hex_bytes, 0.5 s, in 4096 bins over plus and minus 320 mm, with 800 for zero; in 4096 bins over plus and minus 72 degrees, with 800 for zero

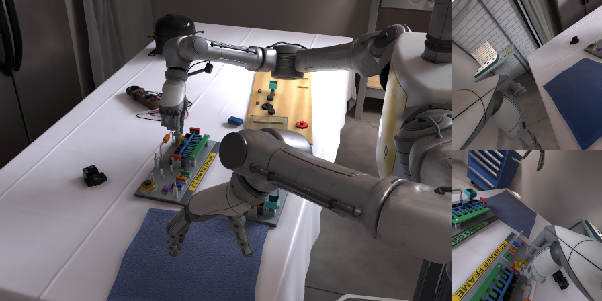R -142 748 1254, 0 100 0, -22 0 -98, 1, tips 16 38 134, 18 62 136, 7 49 68, -12 46 61. L -28 619 659, 0 100 0, 99 0 -15, 104, tips 9 10 133, 25 -112 135, 6 -113 135, -11 -113 131. Base. Camera 875, 0 54 84, 100 1 0

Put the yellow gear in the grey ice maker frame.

73C9978E17FF8036F7FFF8008008008008008008008008008008008007FA800802800800800000800800800800800800800800800800800800800800800
